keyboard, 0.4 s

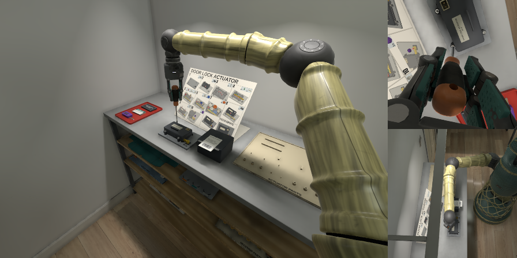R -89 296 738, 1 100 1, -98 1 -19, 30. Base. Camera 490, 0 55 83, 100 0 0

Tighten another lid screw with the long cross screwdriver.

> a1 f6 s4 e30 x30
